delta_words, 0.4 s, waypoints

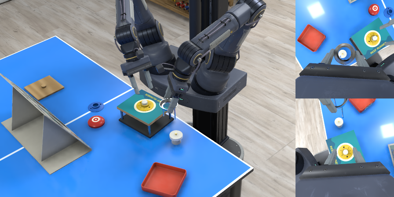R -91 1088 1508, 25 89 -39, -85 0 -53, 52. L 5 1067 1374, -37 93 -5, -13 0 99, 67. Camera 1313, -4 60 80, 100 7 0

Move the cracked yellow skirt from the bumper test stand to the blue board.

R left 1 down 67 away 1 L right 0 close 9
